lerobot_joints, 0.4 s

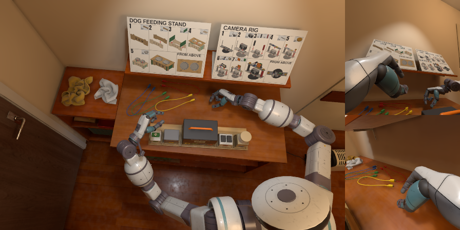R joints 106 35 -75 100 63 -46 66, 809 85 838, -12 60 -79, 98 21 1, 11, tips 22 36 153, 24 80 155, 9 54 93. L joints 49 31 37 112 100 -71 -2, 645 434 1041, 41 -82 -40, -71 -1 -70, 15, tips 21 -33 153, 23 -82 155, 9 -54 93. Torso joints 291. Base. Camera 195 414 2181, 38 -4 -93, -8 -100 1
{"right_j1.pos": 105.8, "right_j2.pos": 35.2, "right_j3.pos": -75.3, "right_j4.pos": 99.6, "right_j5.pos": 62.8, "right_j6.pos": -45.5, "right_j7.pos": 66.5, "right_grip.pos": 9, "right_thumb_x.pos": 21.6, "right_thumb_y.pos": 35.5, "right_thumb_z.pos": 153.1, "right_index_x.pos": 23.5, "right_index_y.pos": 80.2, "right_index_z.pos": 155.2, "right_middle_x.pos": 8.5, "right_middle_y.pos": 54.2, "right_middle_z.pos": 92.8, "left_j1.pos": 49.2, "left_j2.pos": 30.8, "left_j3.pos": 37.5, "left_j4.pos": 112.4, "left_j5.pos": 99.6, "left_j6.pos": -71.1, "left_j7.pos": -2.2, "left_grip.pos": 12, "left_thumb_x.pos": 21.2, "left_thumb_y.pos": -33.4, "left_thumb_z.pos": 153.0, "left_index_x.pos": 22.8, "left_index_y.pos": -82.5, "left_index_z.pos": 154.8, "left_middle_x.pos": 8.6, "left_middle_y.pos": -54.3, "left_middle_z.pos": 93.1, "t1.pos": 290.8, "forward.pos": 0.0, "left.pos": 0.0, "turn_left.pos": 0.0}

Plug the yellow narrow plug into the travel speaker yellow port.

{"right_j1.pos": 108.1, "right_j2.pos": 26.3, "right_j3.pos": -76.4, "right_j4.pos": 83.4, "right_j5.pos": 73.2, "right_j6.pos": -43.2, "right_j7.pos": 51.4, "right_grip.pos": 10, "right_thumb_x.pos": 21.6, "right_thumb_y.pos": 35.5, "right_thumb_z.pos": 153.1, "right_index_x.pos": 23.4, "right_index_y.pos": 80.4, "right_index_z.pos": 155.2, "right_middle_x.pos": 8.4, "right_middle_y.pos": 53.4, "right_middle_z.pos": 92.9, "left_j1.pos": 47.8, "left_j2.pos": 26.9, "left_j3.pos": 38.5, "left_j4.pos": 113.1, "left_j5.pos": 100.9, "left_j6.pos": -71.2, "left_j7.pos": -12.1, "left_grip.pos": 12, "left_thumb_x.pos": 21.1, "left_thumb_y.pos": -33.5, "left_thumb_z.pos": 153.0, "left_index_x.pos": 23.0, "left_index_y.pos": -82.0, "left_index_z.pos": 154.6, "left_middle_x.pos": 8.5, "left_middle_y.pos": -54.3, "left_middle_z.pos": 93.3, "t1.pos": 290.4, "forward.pos": 0.0, "left.pos": 0.0, "turn_left.pos": 0.0}
